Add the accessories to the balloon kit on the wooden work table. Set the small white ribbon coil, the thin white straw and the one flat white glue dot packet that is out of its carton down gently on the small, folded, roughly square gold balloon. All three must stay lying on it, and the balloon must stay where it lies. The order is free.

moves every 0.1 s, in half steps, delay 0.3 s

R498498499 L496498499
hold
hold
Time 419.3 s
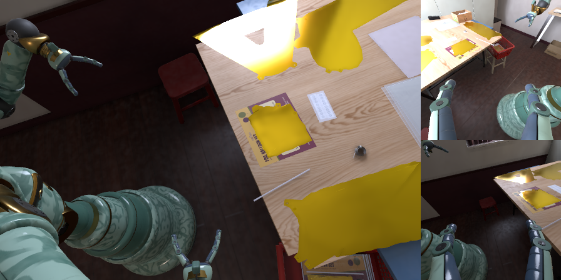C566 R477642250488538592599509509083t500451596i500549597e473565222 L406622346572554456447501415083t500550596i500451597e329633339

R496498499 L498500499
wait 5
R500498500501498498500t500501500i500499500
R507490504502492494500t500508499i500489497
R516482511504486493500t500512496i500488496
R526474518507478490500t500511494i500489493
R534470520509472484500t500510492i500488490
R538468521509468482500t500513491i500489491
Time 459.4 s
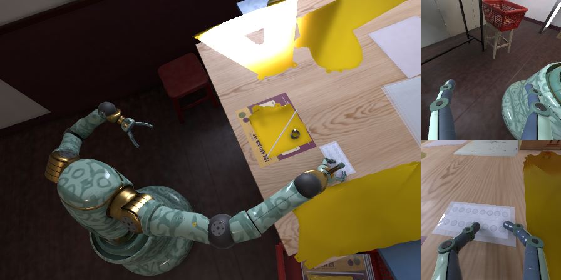C566 R576689298571557542551500414029t500481597i500520597e488672252 L406720346572554456447501415083t500550596i500451597e321727353

R511500514
R509502513
R504504507
R499508502
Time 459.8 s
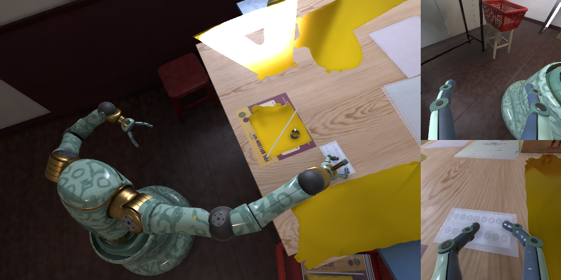C566 R578689301571557542551500414028t500481597i500519597e489671259 L406720346572554456447501415083t500550596i500451597e321727353

R496508499
R496508499
hold
R492500498
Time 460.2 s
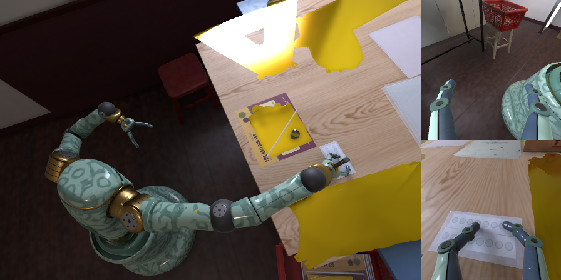C566 R580691302571557542551500414028t500481597i500519597e490672261 L406720346572554456447501415083t500550596i500451597e321727353

R476500491498500501500t500499500
R453502482i500499500
R434502475e483532401
R424504476
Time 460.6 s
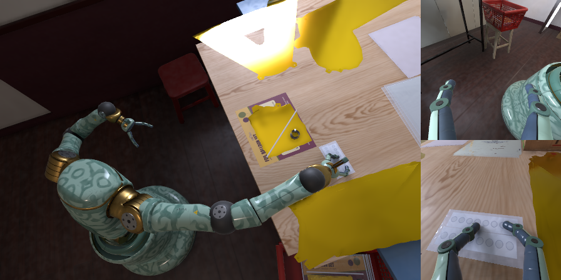C566 R578691301571557542551500414028t500481597i500520597e489671258 L406720347572554456447501415083t500550596i500451597e321727353

R419504476
R419502476500500500500t500499500
R422502475
R422502473
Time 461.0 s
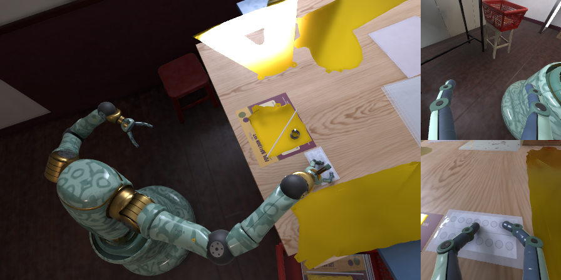C566 R563691296571557542551500414028t500481596i500519597e486685239 L406720346572554456447501415083t500550596i500451597e321727353

R421502471
R421502471
R421502471
R423502471
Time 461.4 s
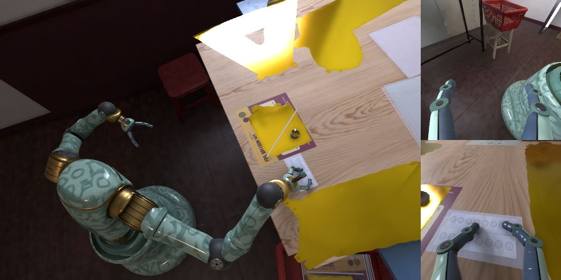C566 R547691291571557542551500414028t500480596i500519597e482705236 L406720347572554456447501415083t500550596i500451597e321727353

R429502473
R438502478
R449502483
R458502486i500501501
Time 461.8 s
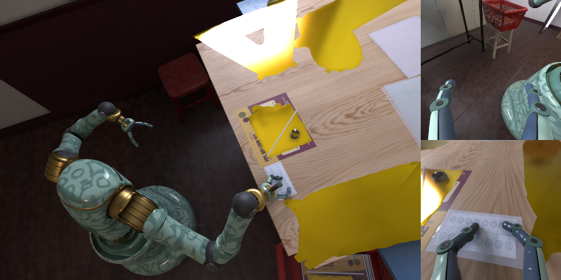C566 R532691285571557542551499414028t500480596i500519597e477715234 L406720346572554456447501415083t500550596i500451597e321727353

R464502487
R468502489
R479502492i500501500
hold
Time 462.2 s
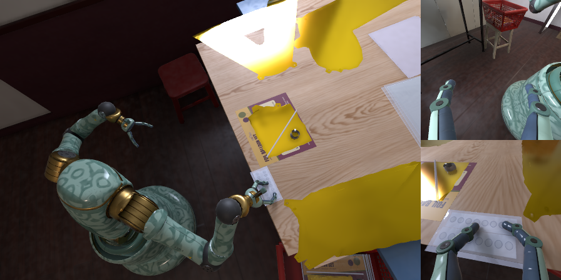C566 R523691282571557542551499414028t500480596i500519597e474719234 L406720346572554456447501415083t500550596i500451597e321727353

hold
hold
R499486498501502502500
R496472499505502504500
R492474500510506509500
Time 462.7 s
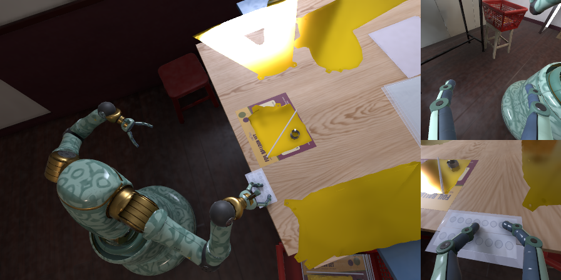C566 R520691281571557542551499414028t500480596i500519597e474720233 L406720346572554456447501415083t500550596i500451597e321727353

R485484500516510515500
R484488499522512519500t500501500e506486495
R484490499524514519500i500499500e501484488
R483490501525514522500e500482485
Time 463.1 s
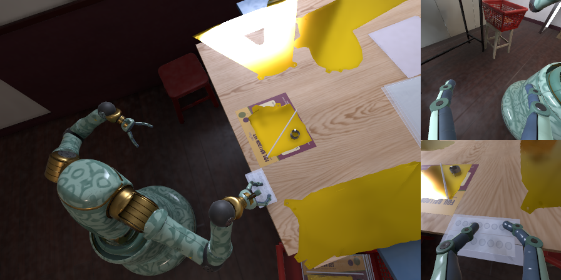C566 R519687281569559542548506413029t500480596i500520597e477716234 L406720346572554456447501415083t500550596i500451597e321727353

R481490501525514522500e500484487
R481490501523514521500e500484487
R481488501523514521500e500486492
R483488501525514522500e501490496
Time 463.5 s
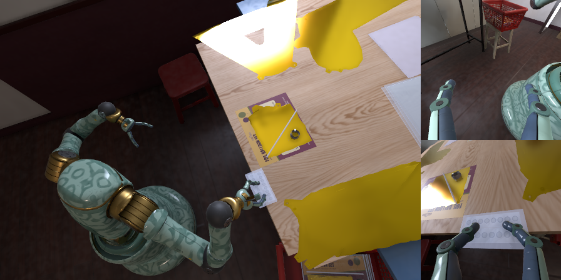C566 R516685282564561546537529411028t500481596i500519597e477713232 L406720346572554456447501415083t500550596i500451597e321727353

R484492499525514522500e499494496
R486498498525514522500e495498490
R488502499523512521500
R492504498523512521500
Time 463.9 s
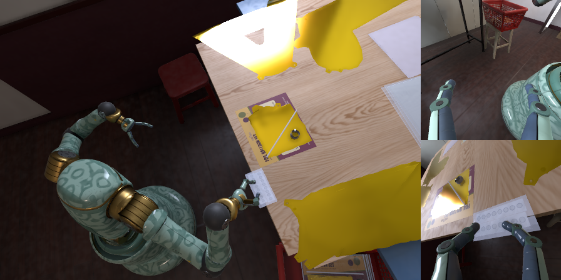C566 R512684282559563551521549415027t500481596i500519597e476711230 L406720346572554456447501415083t500550596i500451597e321727353

R495508496525514522500
R495510496525514522500
R494510498525514522500
R494508498523514521500
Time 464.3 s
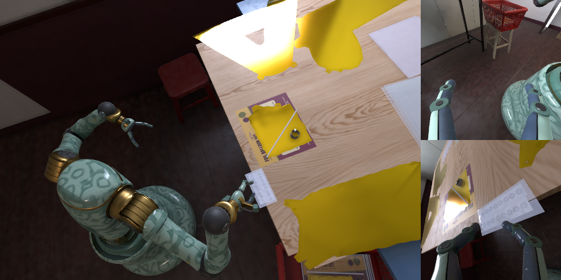C566 R510684282554563556504565424027t500481596i500519597e475713230 L406720346572554456447501415083t500550596i500451597e321727353

R493508496523514521500
R493508496523514521500
R495510496524512519500
R496508499518510516500
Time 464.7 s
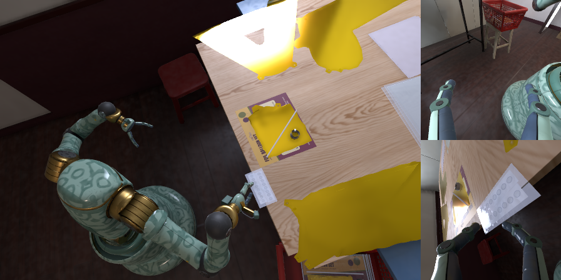C566 R509687282550561562485576437027t500481596i500519597e473717230 L406720346572554456447501415083t500550596i500451597e321727353

R496504499513508512500
hold
hold
hold
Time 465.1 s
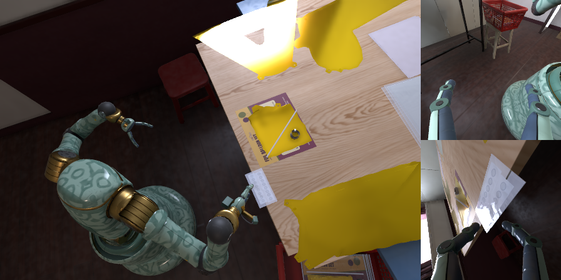C566 R509689281548558566469582451027t500481596i500519597e472721231 L406720346572554456447501415083t500550596i500451597e321727353

R498498499500500500500
R498500499
R500510500
R504520501t500502500i500498500
R508518502t500505499i500492498
R512512503t500503500i500497500
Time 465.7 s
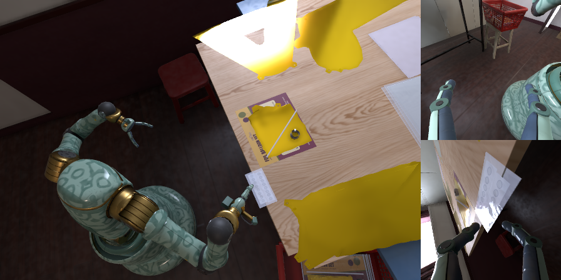C566 R509689281547557567467582453027t500481596i500519597e471722231 L406720346572554456447501415083t500550596i500451597e321727353

R515504504t500504499i500494498
R515498504t500499500i500501500
R510496503t500500501
Rt500499501i500502501
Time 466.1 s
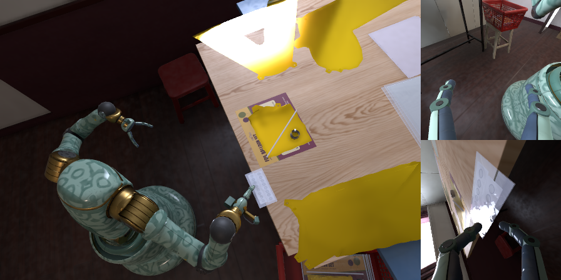C566 R511693282547557567467582453019t500484596i500514596e470723232 L406720346572554456447501415083t500550596i500451597e321727353

R498498499502500501500
Rt500505500i500497501
Ri500496501
Rt500502500i500499500
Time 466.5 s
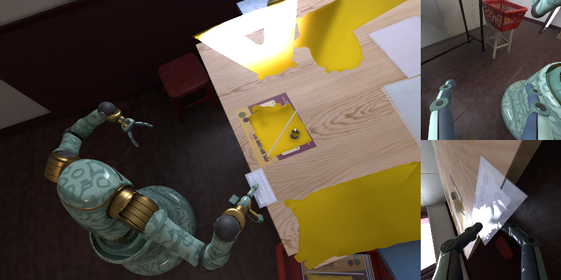C566 R513693283547557567467582453020t500484597i500515596e471723232 L406720346572554456447501415083t500550596i500451597e321727353

Rt500506498i500491497
R499496498t500503500i500495500
R501490498t500504498i500494498
R502484501t500506498i500492497
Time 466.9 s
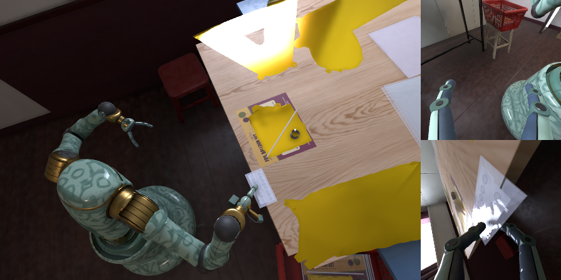C566 R513693283547557567467582453013t500488597i500512597e470723232 L406720346572554456447501415083t500550596i500451597e321727353

R502480501t500502499i500498499
R500482500t500504499i500494498
R498488499t500505498i500493497
R498494499
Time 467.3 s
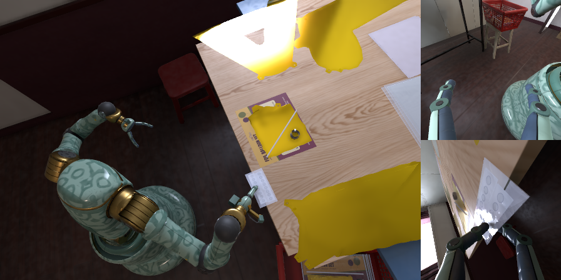C566 R513691283547557567467582453001t500494595i500505595e472721232 L406720346572554456447501415083t500550596i500451597e321727353

hold
hold
hold
hold
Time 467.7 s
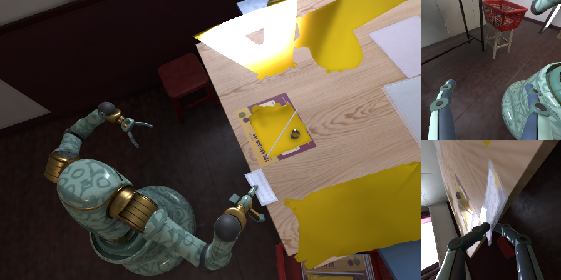C566 R513689283547557567467582453000t500494595i500505595e473720232 L406720346572554456447501415083t500550596i500451597e321727353

hold
R498496499
R500480500
R502462501
R504446501
R506438502
R504444501
R502458501
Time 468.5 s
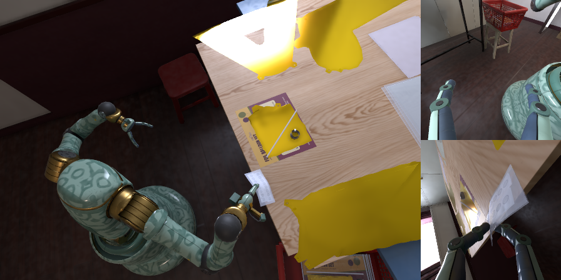C566 R514682283547557567467582453000t500494595i500505595e476714232 L406720346572554456447501415083t500550596i500451597e321727353

R500476500
hold
hold
hold
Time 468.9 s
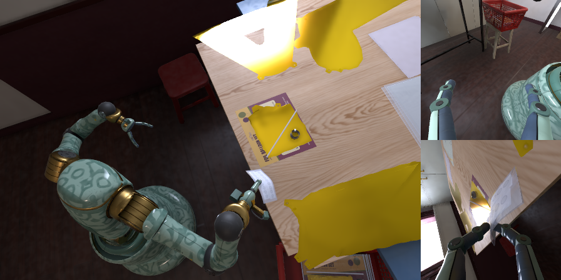C566 R515674284547557567467582453000t500494595i500505595e480706233 L406720346572554456447501415083t500550596i500451597e321727353

hold
hold
R500498500
hold
